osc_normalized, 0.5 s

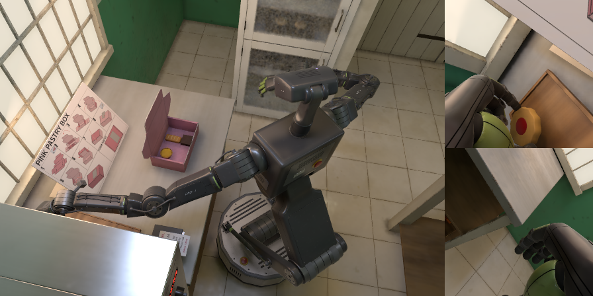R 422 -240 862, 24 -13 -96, 50 86 1, 60, tips 15 9 124, 21 84 125, 4 84 125, -13 85 122, -27 87 109. L 322 860 843, -14 20 -97, -81 -59 0, 32, tips 15 -14 124, 15 -79 125, 6 -44 67, -10 -41 60, -21 -40 54. Base. Camera -402 626 2075, 46 -33 -83, -53 -84 4

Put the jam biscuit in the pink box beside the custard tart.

[-0.002, 0.001, 0.168, 0.000, 0.000, 0.000, -0.26, 0.000, 0.000, 0.000, 0.000, 0.000, 0.000, 0.000, 0.000, 0.000, 0.000, 0.000, 0.000, 0.000, 0.000, 0.000, 0.000, -0.001, 0.172, 0.000, 0.000, 0.000, 0.64, 0.000, 0.000, 0.000, 0.000, 0.000, 0.000, 0.000, 0.000, -0.008, -0.003, -0.006, -0.004, 0.000, 0.000, 0.000, 0.000, 0.000, 0.000]
